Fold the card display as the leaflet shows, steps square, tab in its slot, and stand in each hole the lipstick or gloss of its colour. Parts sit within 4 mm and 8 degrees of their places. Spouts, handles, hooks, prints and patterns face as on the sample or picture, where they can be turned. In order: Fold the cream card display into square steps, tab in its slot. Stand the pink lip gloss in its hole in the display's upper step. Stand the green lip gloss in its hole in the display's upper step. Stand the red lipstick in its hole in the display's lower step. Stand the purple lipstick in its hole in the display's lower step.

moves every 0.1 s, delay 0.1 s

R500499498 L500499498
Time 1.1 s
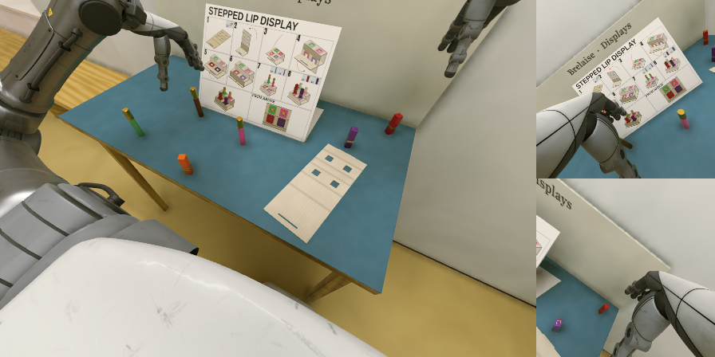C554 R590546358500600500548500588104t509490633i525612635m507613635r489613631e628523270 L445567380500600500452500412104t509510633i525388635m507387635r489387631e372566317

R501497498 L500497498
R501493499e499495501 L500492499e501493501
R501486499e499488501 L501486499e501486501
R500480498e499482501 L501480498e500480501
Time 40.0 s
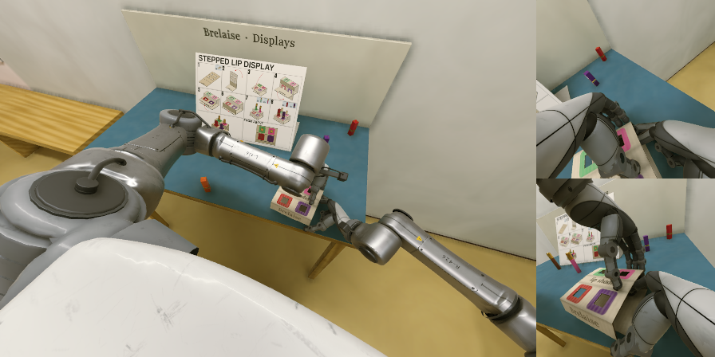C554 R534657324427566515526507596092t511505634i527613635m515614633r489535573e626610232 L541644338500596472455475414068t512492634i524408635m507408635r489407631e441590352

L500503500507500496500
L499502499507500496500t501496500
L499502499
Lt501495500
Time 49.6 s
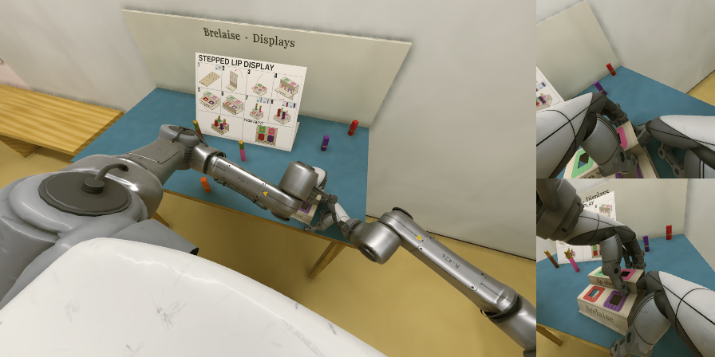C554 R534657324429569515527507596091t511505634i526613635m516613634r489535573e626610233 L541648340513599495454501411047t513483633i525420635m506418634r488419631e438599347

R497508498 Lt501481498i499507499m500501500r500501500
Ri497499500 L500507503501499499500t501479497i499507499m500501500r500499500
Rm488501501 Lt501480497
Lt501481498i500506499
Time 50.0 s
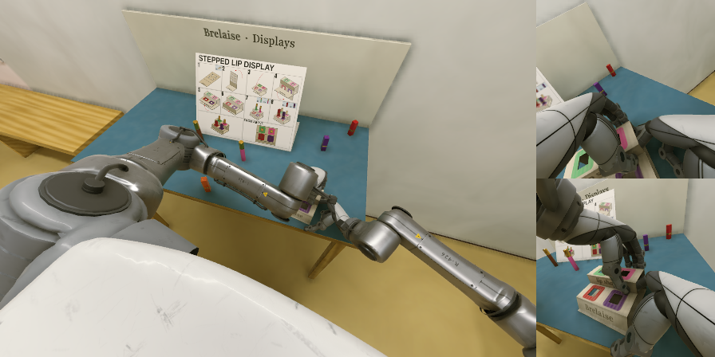C554 R534657324429569514527508596091t511505634i528613635m518613633r489535573e626610234 L541649340513599496453502412046t513483633i524421635m506419634r488420631e438599347

R497508498496500498500 L500507502t500483498i500505499r500501500
R497509497498500500500i497498501m489502502 L500506501t500483498
R498509497499500503500m489502502 L499504500t500484498
R499509497498500505500i498500500m490500502 L499503499t500484498
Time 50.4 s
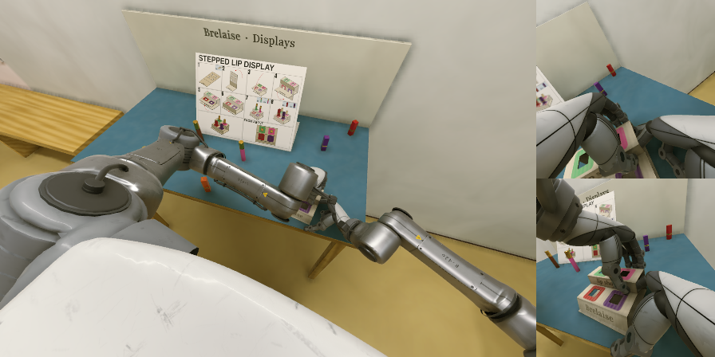C554 R534657324427567516526506596092t511505634i527613635m516613633r489535573e626610232 L541649340513599496454503411046t513482633i525420635m506419634r488419631e438600347

R500509497497500504500i498499500m491499502 L499502499t500485498
Lt501480497i499512498m500507499r500503500
Lt501481497
R499508498495501500500 Lt501483497
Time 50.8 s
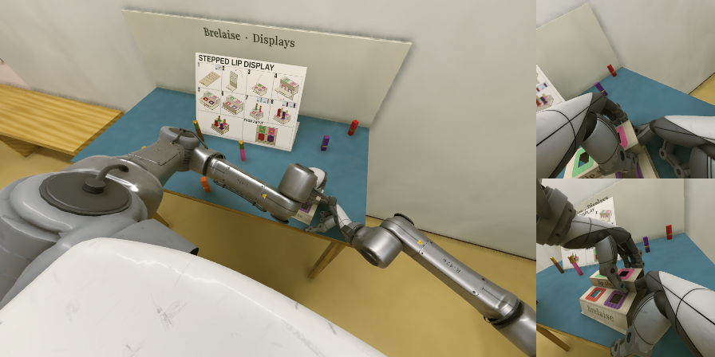C554 R534657324424563517526505597092t511505634i527613634m515614633r489535573e626610230 L541649340514599497454504411045t514481633i525419635m507419635r488418631e437600346

Lt500486498i499509499m500505499r500504499
L499502499t500489499i499507500m500504500
Lt500494500i500504500m500502500r500502500
L499502498t500498500i500501500m500501500r500500501
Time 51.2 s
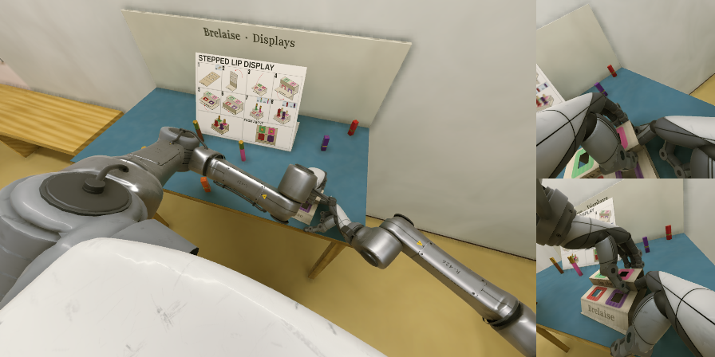C554 R534658324424563518526504596092t511506634i527613634m515614633r489535573e626611230 L541649340514599497454504412044t514480634i525420635m507420635r488420631e437600346

Lt500499499i500500499m500500499r500499500
L498502498t500499499i500500499m500500499
L498502498
Lt500499501i500499501m500499501
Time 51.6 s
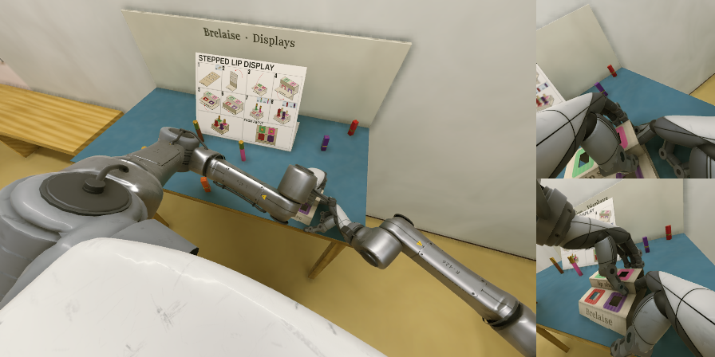C554 R534658324424563518526504596092t511506634i527613634m515614633r489535573e626611230 L541649339514599497454504411050t513484634i525418635m507418635r488418632e437600346

Lt500493500i500502500m500501500
Lt501487499i499506500m500503500
Lt502480497i499510499m499506499r500503500
L500501500498500501500t501481497
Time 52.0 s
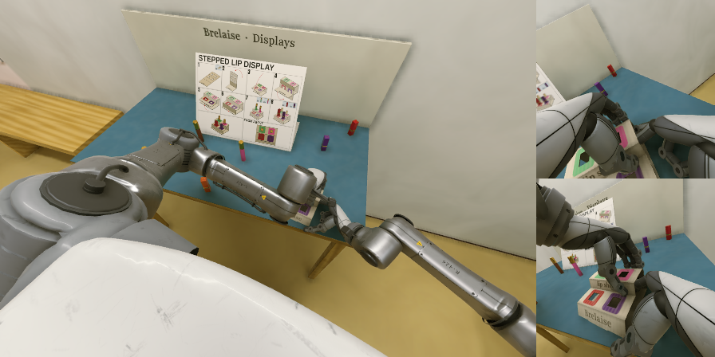C554 R534658324424563518526504596092t511506634i527613634m515614633r489535573e626611230 L541649339514599497454504411051t513484634i525417635m507417635r488417631e437600346

L500499502492500504500t501485498m500506499
L501496503486500507500t500491499i500506499m500504499e508482512
L502494504483500509500t499495500i500504500m500503500r500502500
L502494504485499508500t499496500i500503500m500502500
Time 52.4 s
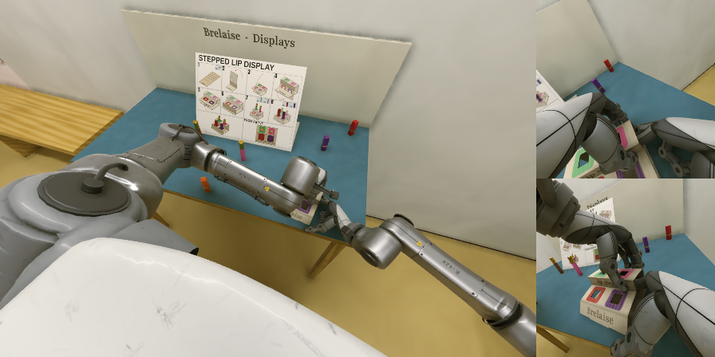C554 R534658324424563518526504596092t511506634i527613634m515614633r489535573e626611230 L541648339509599487454492412046t514480634i525418635m507418635r488418632e439597349

L500496502492500504500t499497500i499502500m500502500
L499497500497500501500t500497499m500502499r500501499
L499498499t500497499i500502499
Lt500496499
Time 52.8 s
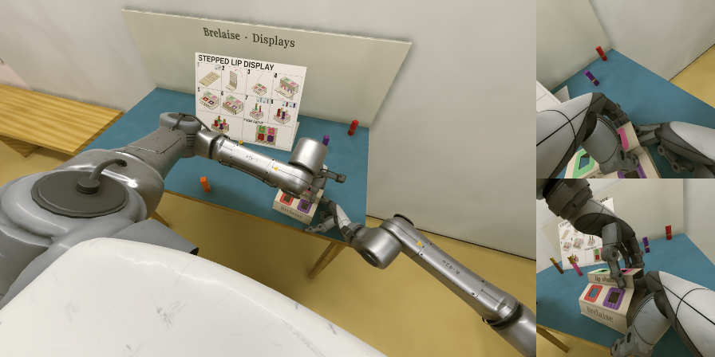C554 R534658324424563518526504596092t511506634i527613634m515614633r489535573e626611229 L541646339501596472455476414051t513484634i525417636m507416636r488416632e441592351

Lt500493499i500504499m500504499
Rt502513500 Lt500490499i499505499m500505499
Rt504526501 Lt501485498i499508499m500506498
Lt501482498i499510499m500507499r500503500
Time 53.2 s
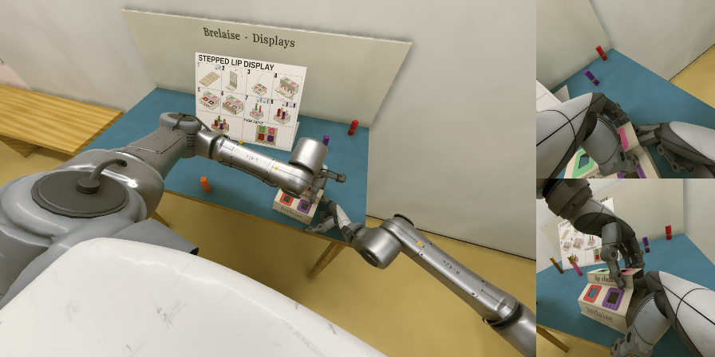C554 R534658324424563518526504596089t512508634i527613634m515614633r489535573e626611229 L541646339501596472455476414051t513484634i525417635m507416635r488416631e441592351

Lt501483498
Lt500487498m500507498
Lt499492499i500507499m500505499r500502500
Lt499495499i500505499m500504499
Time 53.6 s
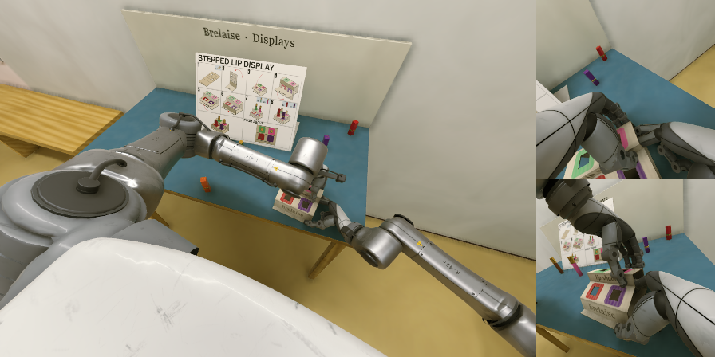C554 R534658323424563518526504596066t515531635i527613634m515614633r489535573e626611229 L541646339502596472455476414046t514479634i525418635m507417636r488416632e441592351

Lt499497499i500504499m500503499
Lt499498500i500503500
Lt499498500i500502500m500503499
Lt499495500i500503500m500504499
